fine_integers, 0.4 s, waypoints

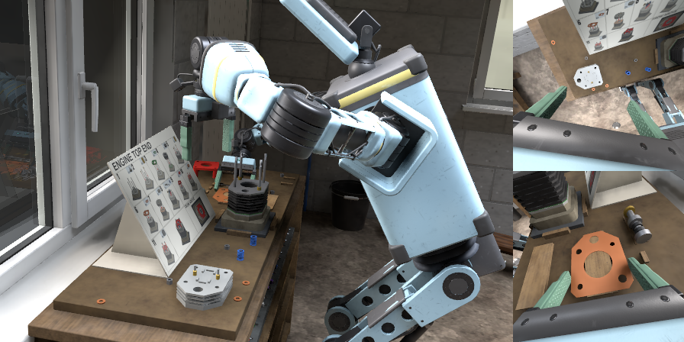R 509 -280 42, 0 77 -64, 100 0 0, 103. L 439 328 341, -1 0 -100, -51 -86 1, 110. Base. Camera 128 1473 665, 16 -94 -29, -98 -19 7
50879,-28004,4243,-16936,-16993,-7964,10301,43906,32783,34133,30267,-8280,-94,11000,0,0,0

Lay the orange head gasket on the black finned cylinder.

49820,-27296,9923,-16951,-16990,-7955,9302,43913,32810,34121,30268,-8279,-92,11000,4,-1,0
